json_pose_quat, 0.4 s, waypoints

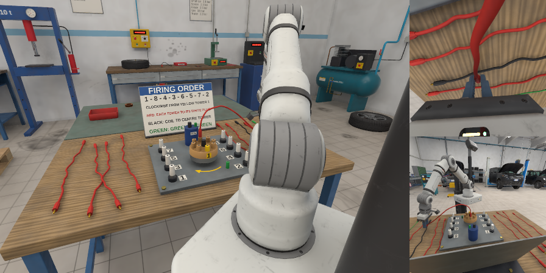R 283 -585 49, -14 -17 -98, 77 -64 0, 13. Base. Camera -31 344 475, 56 -72 -40, -79 -61 0
{"arm": {"position": [0.283, -0.585, 0.049], "rotation": [0.045, 0.900, 0.421, -0.100], "gripper": 0.013}, "base": [0.000, 0.000, 0.000]}

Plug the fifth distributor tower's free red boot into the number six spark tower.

{"arm": {"position": [0.344, -0.525, 0.097], "rotation": [-0.070, 0.872, 0.478, 0.073], "gripper": 0.000}}
